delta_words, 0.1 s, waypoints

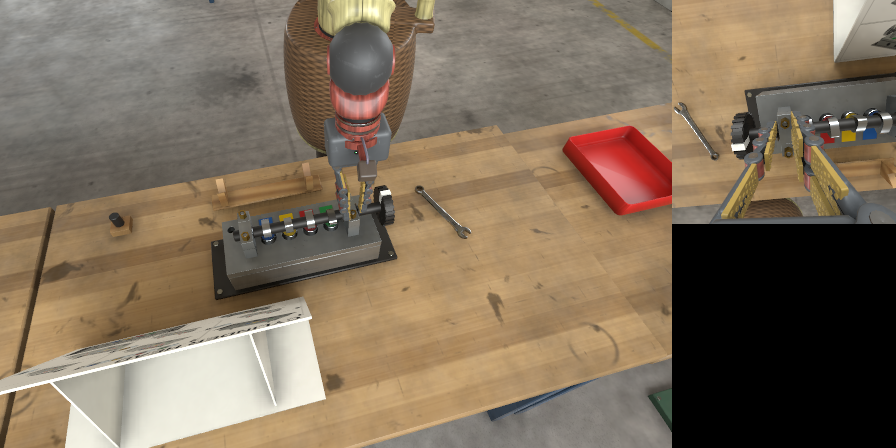R 29 543 432, 0 100 -1, -98 0 -18, 20. Base. Camera 705, -1 82 58, 100 1 0

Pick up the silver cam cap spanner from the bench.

R right 69 up 34 away 33 ccw 7 open 10 B501500500
